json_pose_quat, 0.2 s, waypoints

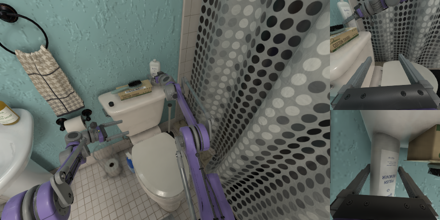R 861 -403 870, 95 -5 -31, 5 100 0, 80. L 582 -72 795, 9 -96 -26, -100 -9 0, 80. Camera 33 -38 1467, 60 -32 -73, -47 -88 0
{"right": {"position": [0.861, -0.403, 0.870], "rotation": [0.587, 0.022, 0.809, -0.016], "gripper": 0.080}, "left": {"position": [0.582, -0.072, 0.795], "rotation": [0.409, 0.586, -0.537, 0.449], "gripper": 0.080}}

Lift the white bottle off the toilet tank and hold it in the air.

{"right": {"gripper": 0.041}}
